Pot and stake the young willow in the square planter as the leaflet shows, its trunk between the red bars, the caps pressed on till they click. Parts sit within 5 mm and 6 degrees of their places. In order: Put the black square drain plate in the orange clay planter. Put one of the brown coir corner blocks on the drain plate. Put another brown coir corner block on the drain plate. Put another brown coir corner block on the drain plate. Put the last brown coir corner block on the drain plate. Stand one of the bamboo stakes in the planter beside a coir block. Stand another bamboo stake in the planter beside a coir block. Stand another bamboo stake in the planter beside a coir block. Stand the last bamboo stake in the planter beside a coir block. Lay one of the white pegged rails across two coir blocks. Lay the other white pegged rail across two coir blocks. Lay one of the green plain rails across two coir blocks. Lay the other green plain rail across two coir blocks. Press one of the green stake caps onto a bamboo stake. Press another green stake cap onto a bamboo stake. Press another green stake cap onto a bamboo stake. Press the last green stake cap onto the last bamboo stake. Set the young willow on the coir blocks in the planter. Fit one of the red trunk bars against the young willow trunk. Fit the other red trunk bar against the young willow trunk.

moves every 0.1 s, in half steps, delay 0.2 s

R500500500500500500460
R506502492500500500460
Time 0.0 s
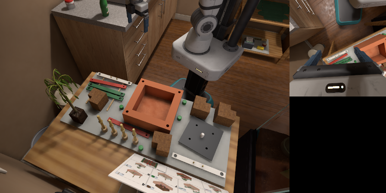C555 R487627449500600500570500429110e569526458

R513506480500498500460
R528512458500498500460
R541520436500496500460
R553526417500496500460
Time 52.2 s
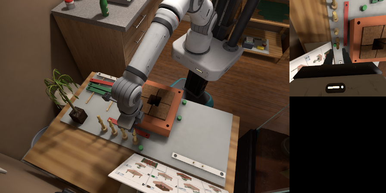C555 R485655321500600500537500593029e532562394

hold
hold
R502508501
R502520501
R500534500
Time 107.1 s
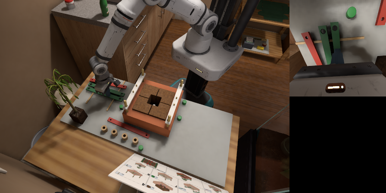C555 R444693387500600500463500407000e501570418

hold
hold
hold
R501492498
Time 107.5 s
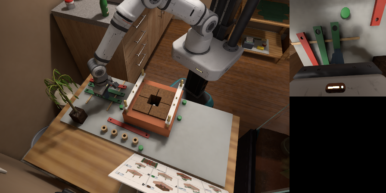C555 R443693384500600500463500407000e501571417

R500476500500502500532
R500448500
R500430500
R500428500
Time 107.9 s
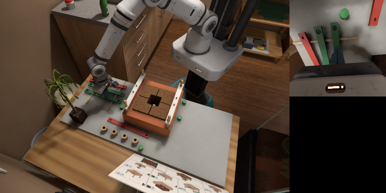C555 R443689384500600500462500407010e503568418

R499442502
R496464502
R496488502
R497516500
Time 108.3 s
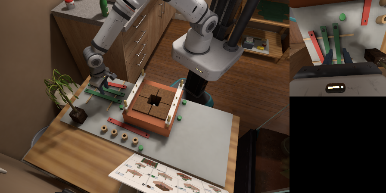C555 R442677384500600500462500407032e507562420

R497536500
R499538502
R499528502
R500512500
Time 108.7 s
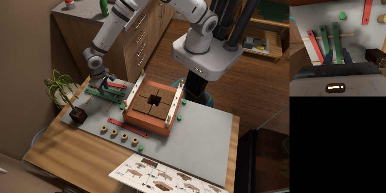C555 R442682384500600500462500407032e505565419

hold
hold
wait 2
R502508501500498500500
R502520501
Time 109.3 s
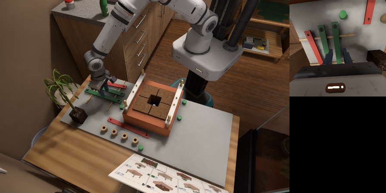C555 R442684384500600500462500407032e504566419

R500536503
R500544503
R502540501
R502532501
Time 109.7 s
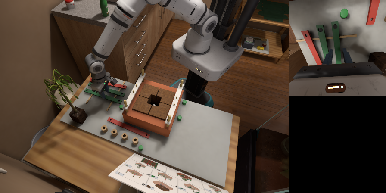C555 R442690385500600500463500407032e502569418

R500524500
R500518500
R500508500
hold
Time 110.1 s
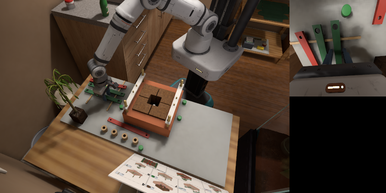C555 R442696385500600500463500407032e500572417

hold
R500500500500500500468
hold
hold
hold
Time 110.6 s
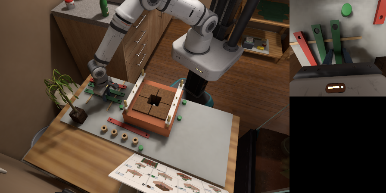C555 R442696385500600500463500407031e500572417

hold
hold
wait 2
R500484500
R500464500
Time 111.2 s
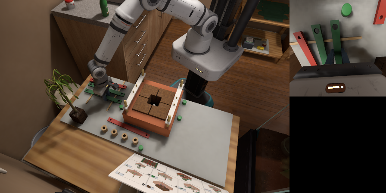C555 R442696385500600500463500407021e500572417

R504434498
R511410493
R520394488
R531392481
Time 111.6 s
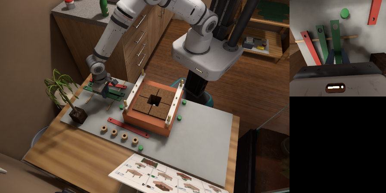C555 R443684384500600500463500407021e505565419

R541398471
R551406464
R563418456
R574430449
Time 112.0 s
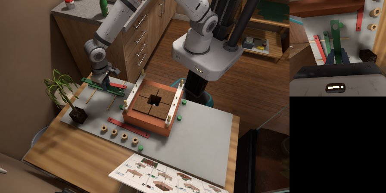C555 R451663379499600500463500407021e516553421

R582444442
R587456439
R588468437
R592476435
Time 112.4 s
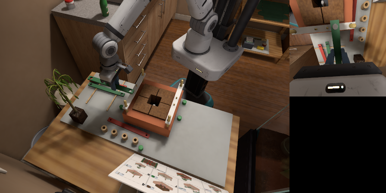C555 R467650367499600500463500407021e528546419

R593480434
R593484434
R592490435
R591496437
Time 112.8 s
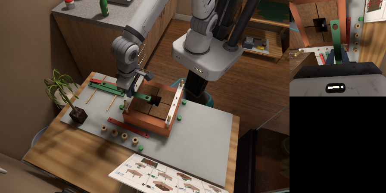C555 R486646353499600500463500407021e538543415

R579508445
R563518456
R537522473
R517520488
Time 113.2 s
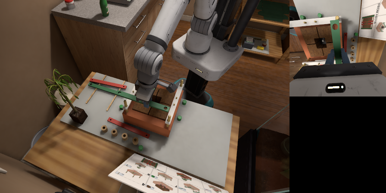C555 R503647341500600501463500407021e545543410

R505514497
hold
hold
hold
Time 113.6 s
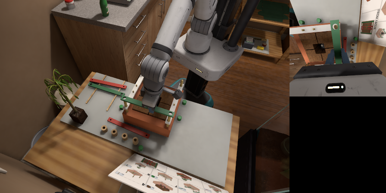C555 R505650340500600500463500407021e545544408

hold
R500506500
R499514502
R499518502
R500518500
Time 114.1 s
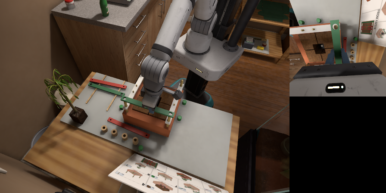C555 R505652340500600500463500407021e544545408

R500522500
R500530500
R500538500
R500540500
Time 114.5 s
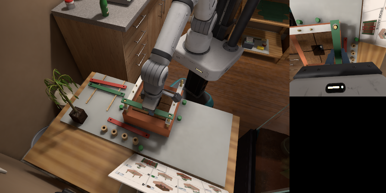C555 R505657340500600500463500407021e543546406

R500530500
R500518500
R500508500
hold
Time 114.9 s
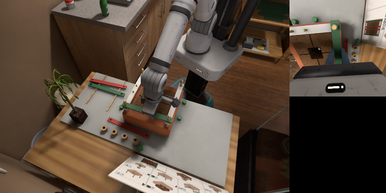C555 R505663339500600500463500407021e542549403

hold
R500500500500498500511
hold
hold
hold
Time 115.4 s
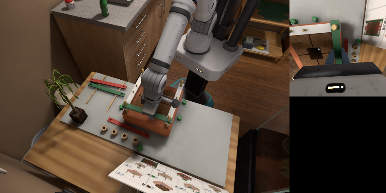C555 R505663339500600500464500407023e542549403

R502496501
R502486501
R496472505
R479462519
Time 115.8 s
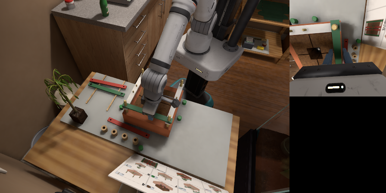C555 R505663340500600500464500407032e542548404

R460462537
R440472557
R428484568
R420496575
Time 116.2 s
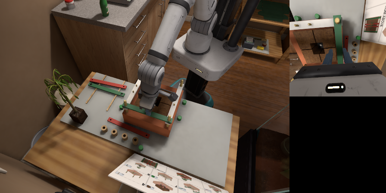C555 R499656345500600500464500407032e541545410

R420502575
R420508575
R420510575
R420512575
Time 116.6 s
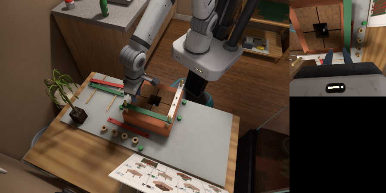C555 R481656362500600500464500407032e534544417

R422514573
R424520573
R424528573
R426538571
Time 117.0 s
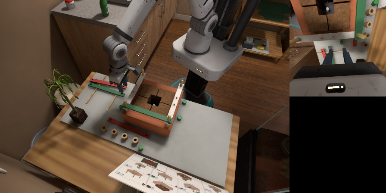C555 R467658376500600500464500407032e525546422

R429546566
R437560557
R446570549
R464572535
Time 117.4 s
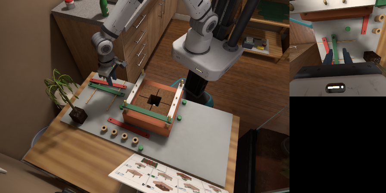C555 R452667390500600500464500407032e514552426

R479564519
R491546508
R498530503
R502514501
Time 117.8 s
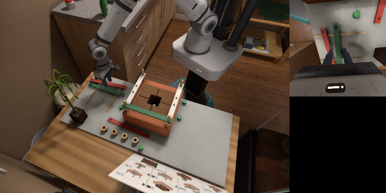C555 R445681397500600500464500407032e506560426

hold
hold
hold
hold
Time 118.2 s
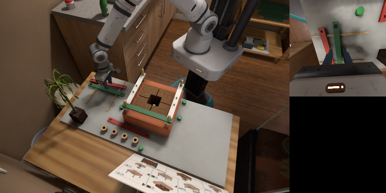C555 R445683397500600500464500407032e505560425

R500508500
R500520500
R500536500
R500544500
R500540500
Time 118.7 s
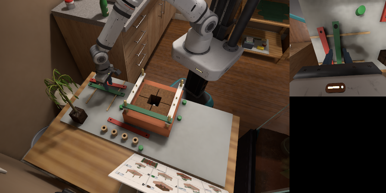C555 R445687397500600500464500407032e504563425

R500532500
R500524500
R500518500
R500508500
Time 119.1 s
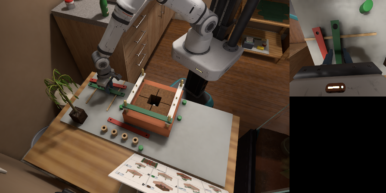C555 R445695397500600500464500407032e501567423

hold
R500500500498500499468
R500500500
hold
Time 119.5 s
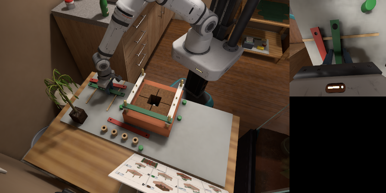C555 R445696397500600500464500407032e500568423

hold
hold
hold
hold
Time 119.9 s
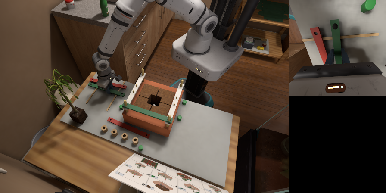C555 R445696397500600500464500407021e500568423

hold
R500484500
R503464500
R506432499
R511408499
R522394497
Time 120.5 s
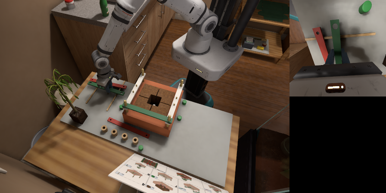C555 R446689397500600500464500407021e503563424

R537392496
R552398495
R565406493
R579418491
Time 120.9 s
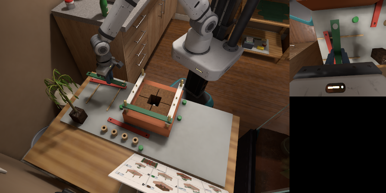C555 R453667396500600499464499407021e516549429

R590430490
R600444490
R608456489
R612468487
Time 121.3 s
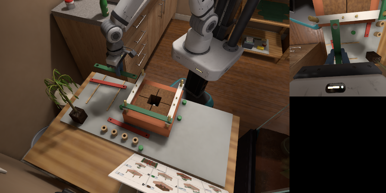C555 R471652394500600500464500407021e533538433

R614476486
R615482487
R615486487
R615490487500502500500
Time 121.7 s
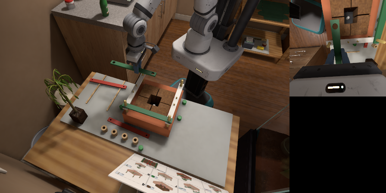C555 R494647391500600500464500407021e550531438

R611496486
R598508489
R579518491
R548524495
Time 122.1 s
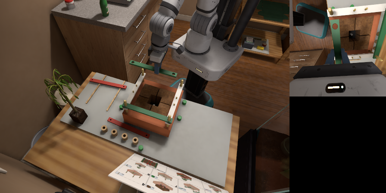C555 R517646388499600500463500407021e561527443

R521522496
R507514498
hold
hold
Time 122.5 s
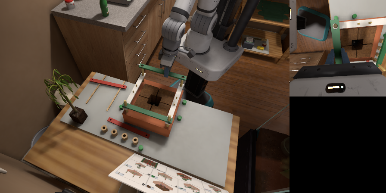C555 R523650387500600500463500407021e562528442

hold
hold
R500508500
R500516500500498500500
R498518499
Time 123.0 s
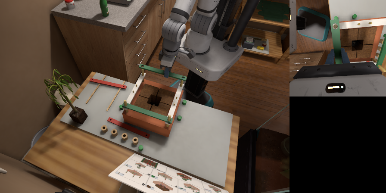C555 R523651387500600500463500407021e562528442

R498516499
R500522500
R502532501
R502538501
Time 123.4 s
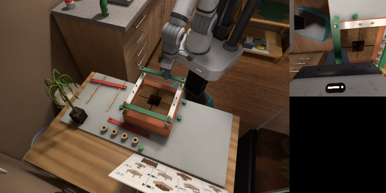C555 R523655387500600500464500407021e560529439

R500538500
R500530500
R500520500
hold
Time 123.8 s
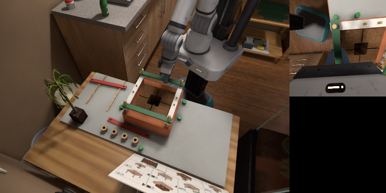C555 R523662387500600500464500407021e556530434

R500502500
hold
hold
R500500500500500500510
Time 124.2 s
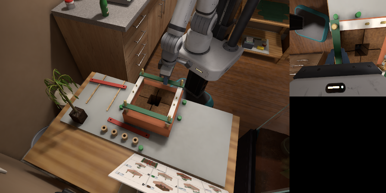C555 R523663387500600500464500407021e555531433

R500500500500500500509
hold
hold
R500498500
R500488500
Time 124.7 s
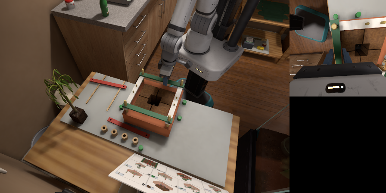C555 R523663387500600500464500407030e555531433

R503472500502500501504
R518450494503500505500
R537434486504500511500
R561436477506500518500
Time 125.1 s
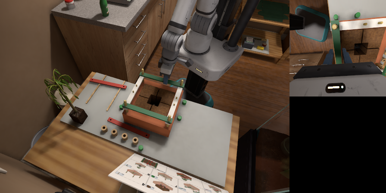C555 R524658386499600501464500407033e559529436

R579452471509502525500
R583486466510502526500
R579520468510500523500
R561560474508500519500
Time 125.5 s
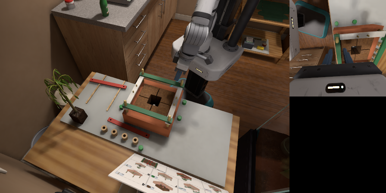C555 R539648381483598506463500407034e568527441

R544588484506500512500
R526604490502500507500
R515606494502500504500
R510594497
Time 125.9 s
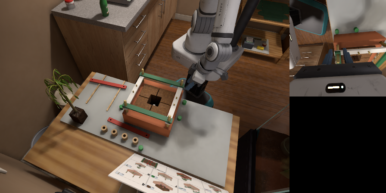C555 R549664376472595511464500407034e570532423

R506578499
R503554500
R502534501
R500516500
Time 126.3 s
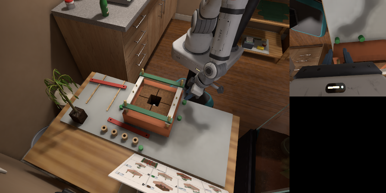C555 R550681376471595512463501407034e570540407

hold
hold
hold
hold
R500508500
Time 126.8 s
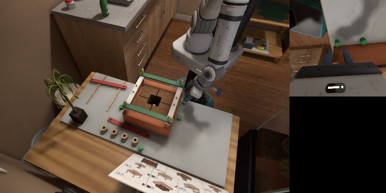C555 R550683376472595511464500407034e570542405

R500520500499502502500
R500534500
R500544500
R500542500
R500534500
